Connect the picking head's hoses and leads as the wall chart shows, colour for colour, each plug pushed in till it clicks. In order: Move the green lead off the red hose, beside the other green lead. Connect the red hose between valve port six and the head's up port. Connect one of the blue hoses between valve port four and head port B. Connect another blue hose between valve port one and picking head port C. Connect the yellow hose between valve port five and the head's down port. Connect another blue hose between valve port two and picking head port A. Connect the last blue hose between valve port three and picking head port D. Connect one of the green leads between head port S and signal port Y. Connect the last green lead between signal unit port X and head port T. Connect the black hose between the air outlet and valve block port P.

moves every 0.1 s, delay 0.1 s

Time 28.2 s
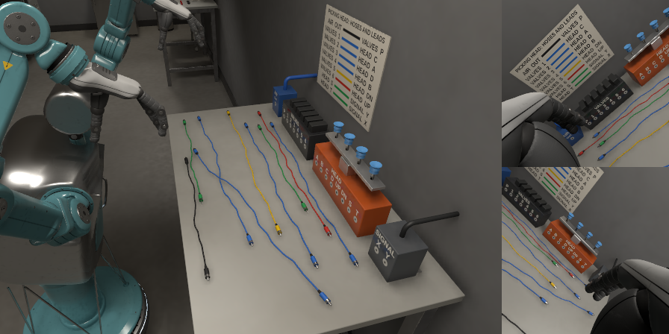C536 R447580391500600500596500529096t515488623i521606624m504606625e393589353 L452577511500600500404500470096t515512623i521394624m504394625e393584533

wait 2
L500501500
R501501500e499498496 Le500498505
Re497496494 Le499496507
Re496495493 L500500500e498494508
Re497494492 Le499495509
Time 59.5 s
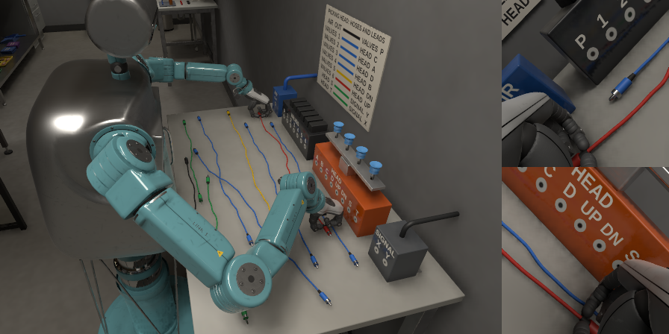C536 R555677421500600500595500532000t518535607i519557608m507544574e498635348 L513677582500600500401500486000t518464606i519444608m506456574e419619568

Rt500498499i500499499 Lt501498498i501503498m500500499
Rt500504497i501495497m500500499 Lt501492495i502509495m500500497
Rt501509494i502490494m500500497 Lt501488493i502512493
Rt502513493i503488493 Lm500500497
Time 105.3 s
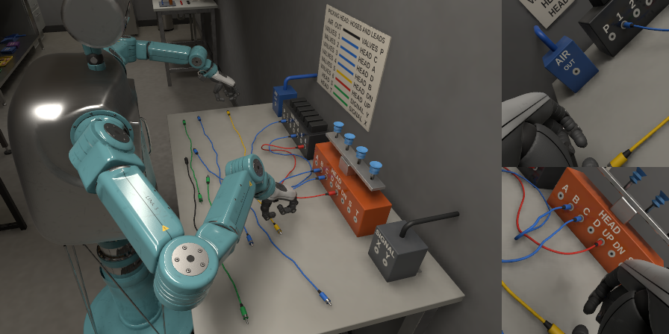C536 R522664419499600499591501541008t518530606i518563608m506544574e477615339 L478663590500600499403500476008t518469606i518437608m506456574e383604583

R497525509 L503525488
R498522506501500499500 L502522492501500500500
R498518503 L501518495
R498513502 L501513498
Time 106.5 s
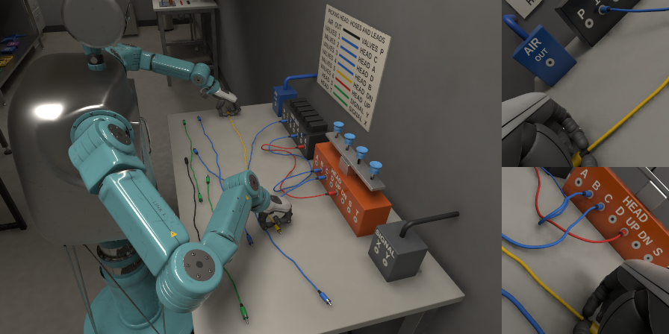C536 R520677423500600500592500540002t518535606i518559608m506544574e477623343 L480677584500600500403500476002t518465606i519441608m506456574e386611582

Rt500502500i501495500 Lt500499500i500505500
Rt500502500i501495500 Lt500498500i500505500
Rt500498500i500499500 Lt500499500i500501500
Rt500504497i500495497m500500499 Lt501497498i501504498m500500499
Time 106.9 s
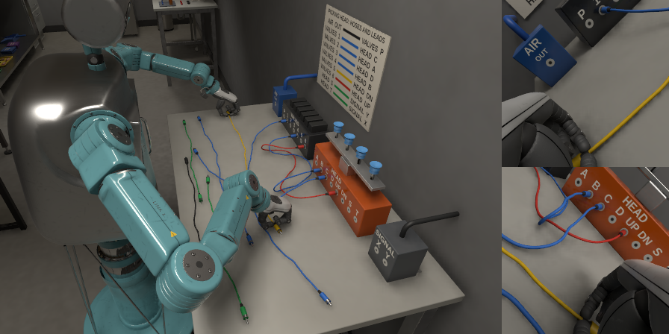C536 R521677423500600500592500540000t518536607i519554608m506544574e477623343 L480677584500600500403500476000t518464607i519446608m506456574e386611582

Rt501509495i501491494m500500497 Lt501491495i502509494m500500497
Rt501513493i502488492 Lt502487493i503513492
Rm500500497 Lm500500497
R500499500m500500497 L500499500m500500497
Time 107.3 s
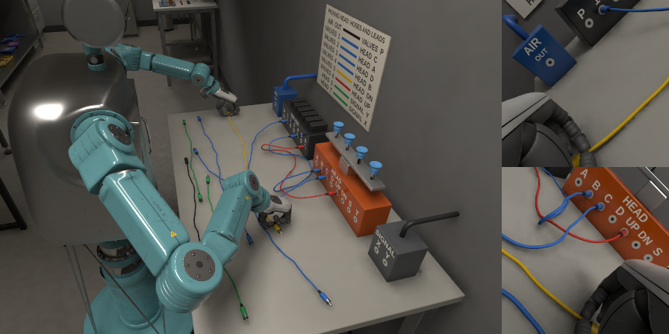C536 R520677423500600500592500540000t518537605i519552607m507544571e477623343 L480677584500600500403500476000t518462605i519447607m506456572e386611582

R500498500t501512494m500500497 L501498500m500500497
R500497500i501489493m500500497 L501497500m500500497
R499492501m500500497 L500492499m500500497
R499486502500499500500 L500486498500501500500
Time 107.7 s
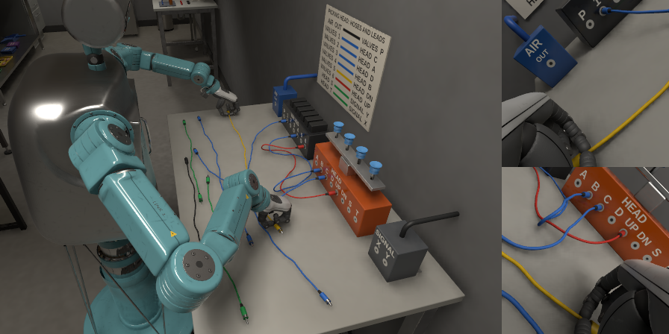C536 R520676423500600500592500540000t518538605i520552607m507544568e477623343 L480676584500600500403500476000t518462605i519448607m506456568e386611582

R498479506500496500500i502488493m500500497 L501479495500503500500m500500497
R496475509500494501500 L503474491500506500500
R495474512500493501500 L503473487500507500500m500500497
R494477513500492500500t502513493m500501498 L503477486499508500500
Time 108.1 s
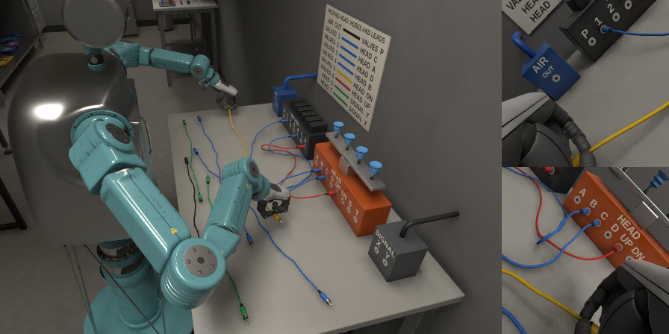C536 R519667426500600500589500545000t518538606i519552608m507544564e479620343 L481667582501600500402501481000t518462605i519447607m506456565e385608583

R496486508 L502486491
R499494503
hold
hold
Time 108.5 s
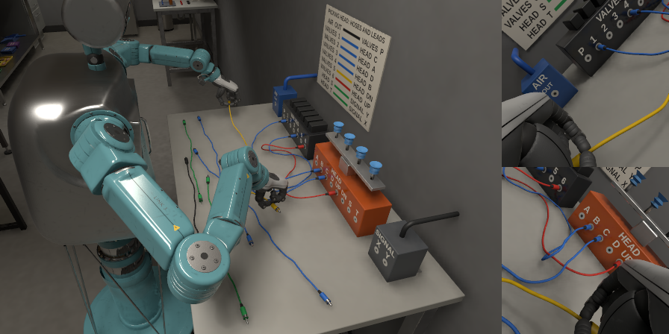C536 R518662429500600500586500550000t518538606i519552608m507545563e481619344 L482662578500600500401500487000t518462605i519447607m506456563e385607583

hold
hold
hold
hold
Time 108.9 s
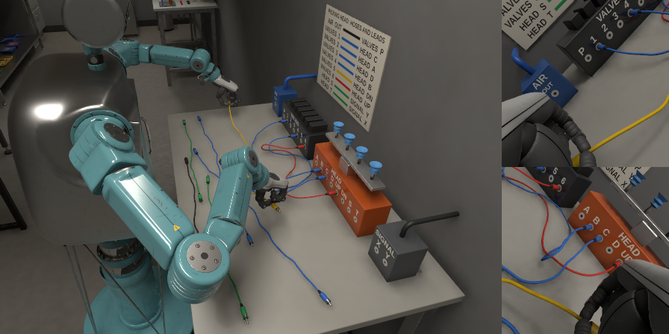C536 R518662429500600500586500550000t518538606i519552608m507545563e481619345 L482662578500600499401500487000t518462605i519447607m506456563e385607583

B502499499
B510494492
B521486482
B529481475
B528481477
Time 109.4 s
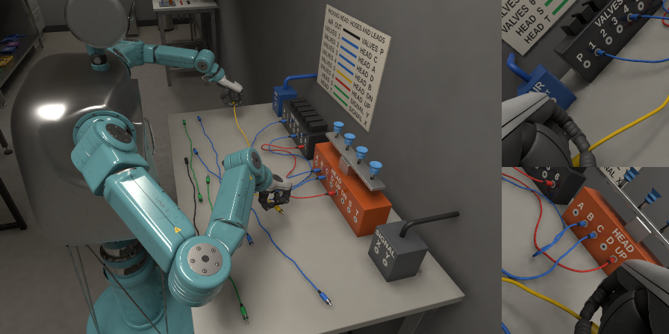C536 R522662425500600500588500548000t518538606i519552608m507545563e483619341 L489662575501600499401501489000t518462605i519447607m506456563e394607582

B518488485
hold
hold
hold
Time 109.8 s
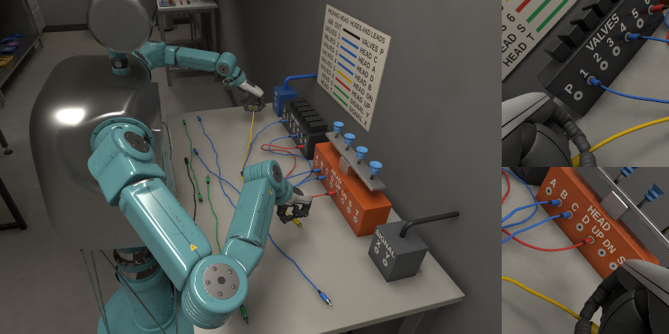C536 R531662415500600500590500544000t518538606i519552608m507545563e488619334 L506662567500600500400500494000t518462605i519447607m506456563e410607579

hold
hold
hold
hold
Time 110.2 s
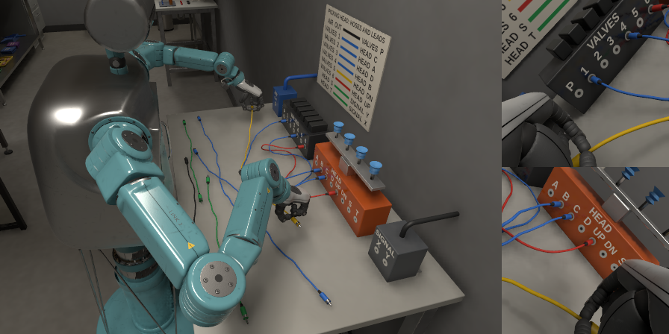C536 R530662416500600500590500544000t518538606i519552608m507545563e487619334 L505662568500600499400500494000t518462605i519447607m506456563e409607579

hold
R504500503500494500500 L504499490500506500500
R507499506500487500500 L508499480500513500500
R509499508501483500500 L512499473500518499500
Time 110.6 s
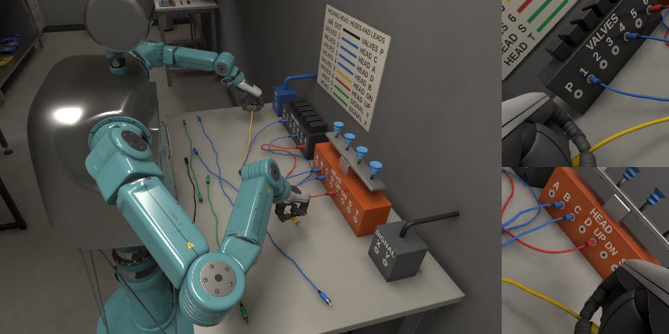C536 R531662416500600500588500547000t518538606i519552608m507545563e488619335 L505662566500600499400500497000t518462605i519447607m506456563e410607579

R510499508501481500500 L512499471500519499500
R510499508501481500500 L512498470500519500500
R510499509501481499500 L513499470500519500500
R511499509501481499500 L514499471499520500500
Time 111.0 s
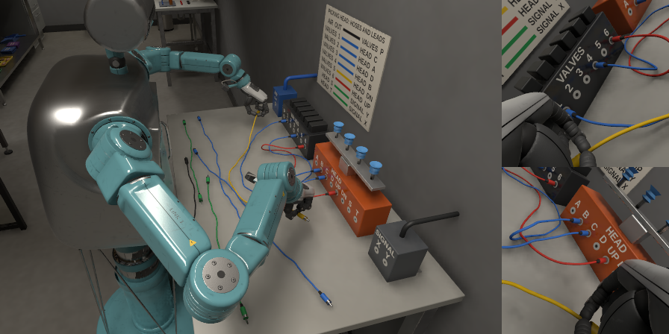C536 R535662420500600501573500568000t518538606i519552608m507545563e489618335 L510662555501600499403501523000t518462605i519447608m506456563e417613578

R511499509500481500500 L513499471499520499500
R511500509500481500500 L514500471500519499500
R512501509501480500500 L514500471500519499500
R512501509501480499500 L514500470500519500500
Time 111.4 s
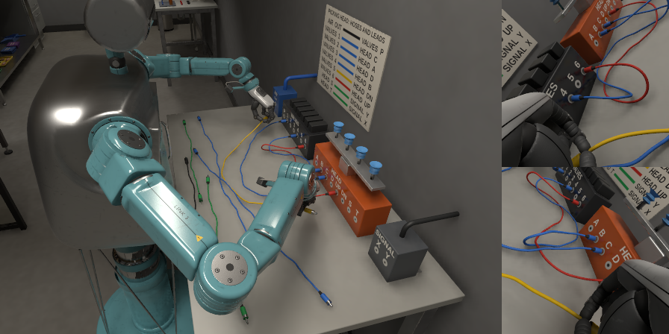C536 R539661424500600501552499585000t518538606i519552608m507545563e493618339 L516661542502600499413502550000t518462605i519447608m506456563e427618574

R513500509501481499500 L515501470500519500500
R513501509500481499500 L516501471500520500500
R514502509500481500500 L516502472499520499500
R515503510500481500500 L517503472499519499500
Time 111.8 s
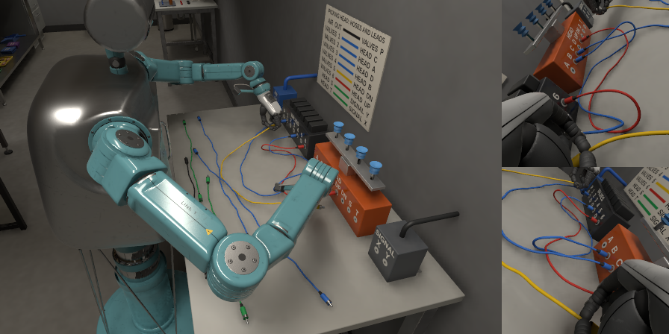C536 R545662428500600502526498597000t518538606i519552608m507545563e498619346 L523662530501600498431502572000t518462605i519447608m506456563e439622568

R516504510501481499500 L518504472500519499500
R518506510500482499500 L520505474500518499500
R519508509500484499500 L520508477500516500500
R517509508500489500500 L519509485500511500500
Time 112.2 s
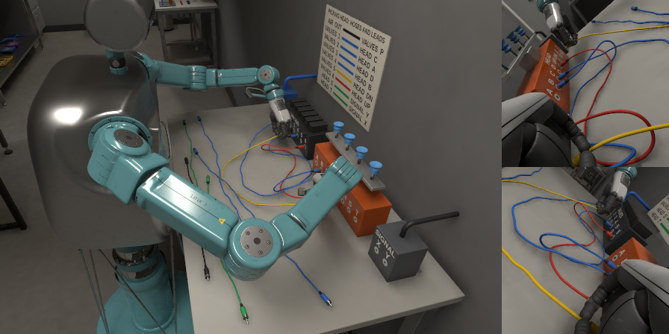C536 R551664432499600503499497600000t518538606i519552608m507545563e504620357 L530663518502600497453503588000t518462605i519447608m506456563e453625559

R513509506500493500500 L515509493500506500500
R508506503 L508506498
L503502499501501499500
R500500500
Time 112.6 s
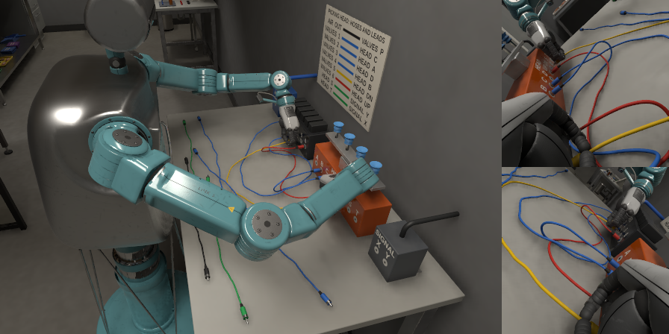C536 R557667434499600503487497599000t518538606i519552608m507545563e508620367 L537667514501600497464503593000t518462605i519447608m506456563e461625552

hold
Lt501490495i502510494m500499500
R500500500500499500500 L501501501500500502500t501493497i502508496
R501500501500496500500 L502502501501502504500t500496498i501506497m500500502
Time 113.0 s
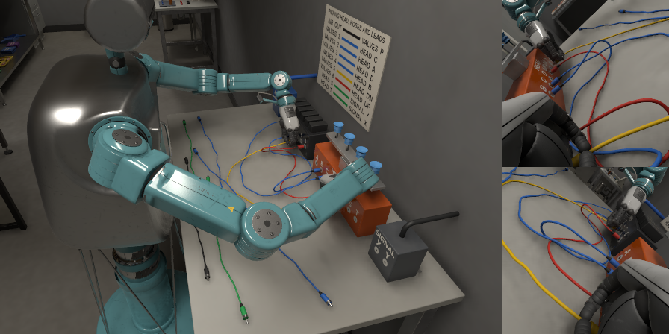C536 R557667434499600503487497599000t518538606i519552608m507545563e508620367 L537667514502600498464503593000t518462605i519447608m506456563e461624552

R503499502500496500500 L504502500501503504500
R504499502 L505501501t500495498m500501503
R504500501 L504500501t502494497i501507496
R504500501 L504500501m500500502
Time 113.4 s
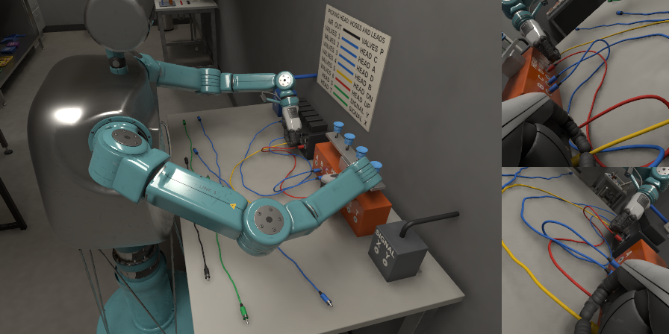C536 R558667435499600503483497599000t518538606i519552608m507545563e509620369 L538668515497600498467501594000t517463606i519448608m506456565e465623549

R504500501 L504500501t501496498i501505497
R504500501 L505500501t501495498i500505497m500500501
R504500500 Lt501494498
Lt501493497i501506496
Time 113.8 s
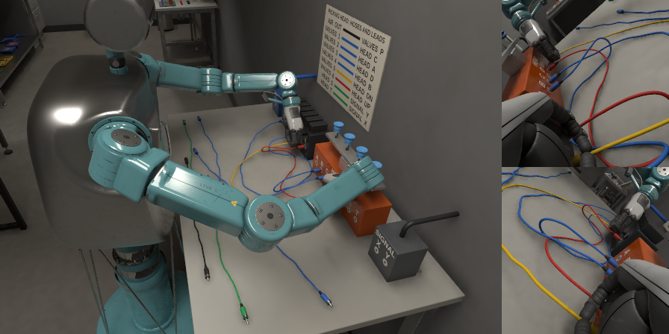C536 R559667435499600503483497599000t518538606i519552608m507545563e509620371 L539668515497600498467500594000t518463606i520448608m506456567e466622548

hold
Lt501492496i501508495
hold
Lt500491495i500509494m500500499
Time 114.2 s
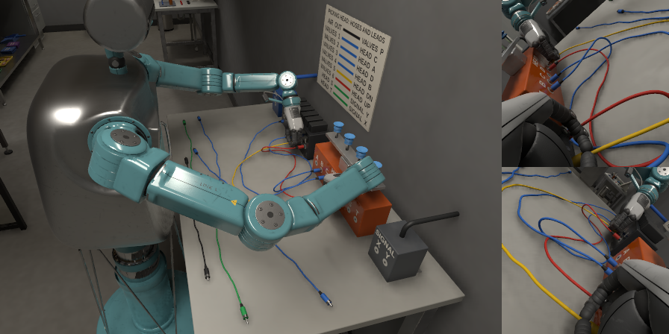C536 R560667435499600503483497599000t518538606i519552608m507545563e510619371 L540668515497600498467500594000t518463606i521448608m506456567e466622547

L498500500
L494500499t500490495i500510494m500500498
L494500499
L497500499t502489494i502511493
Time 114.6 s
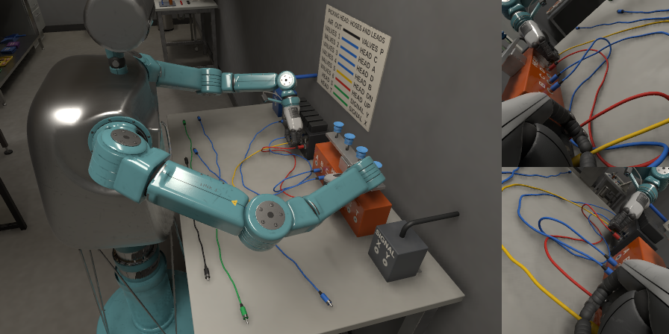C536 R560667435499600503483497599000t518538606i519552608m507545563e510619371 L539667515497600499467500594000t517462606i520448608m506456566e465623549

hold
Lt502487493i503512491m500499499
hold
L500500500500499501500
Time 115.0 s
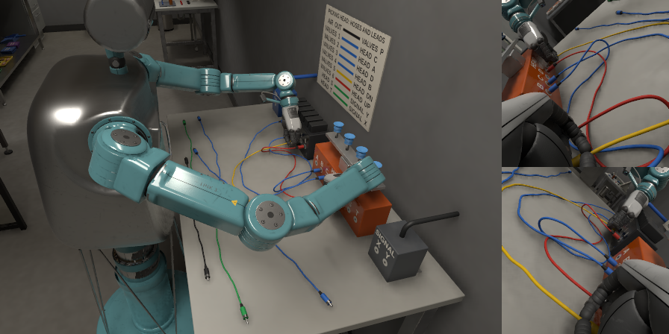C536 R560667435499600503483497599000t518538606i519552608m507545563e510619371 L538667515497600498467501594000t517462606i519448609m506456565e465623549

L500501499500497502500t502486493i503513491m500500498
L501501499
L502501499
L504500500499499500500
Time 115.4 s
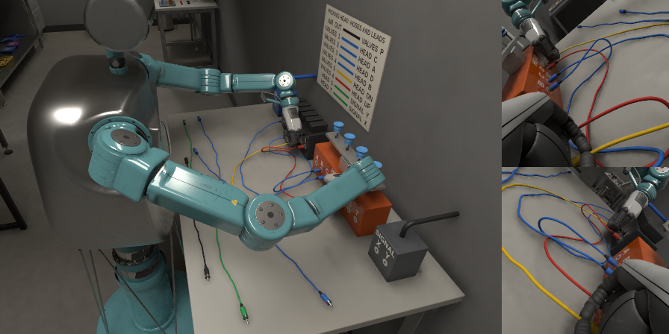C536 R560667435499600503483497599000t518538606i519552608m507545563e510619371 L538668514496600498464500593000t517462606i519448609m507455563e465623549

L504500501
L504500501500500500500
L504500501
L504500501
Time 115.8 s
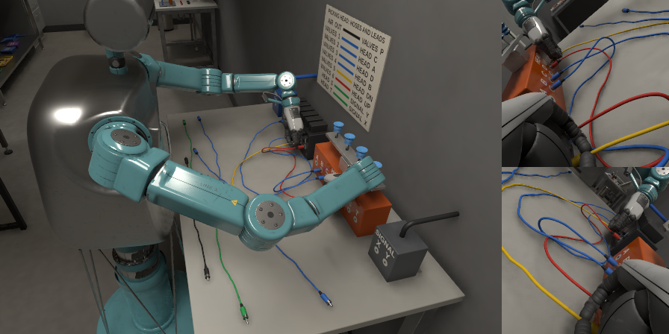C536 R560667435499600503483497599000t518538606i519552608m507545563e510619371 L539668514495600498464500593000t517462606i519448609m507455563e466623548

hold
hold
hold
R502500501 L502499500
R503500501 L502498501
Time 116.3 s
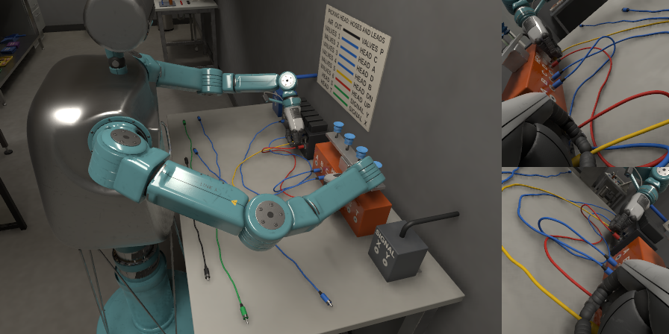C536 R560667435499600503483497599000t518538606i519552608m507545563e510619371 L540668515495600498464500593000t517462607i519448609m507455563e467622547

L503498501
R504499501 L504498501
R505499501 L505498501
R506500501 L506499502
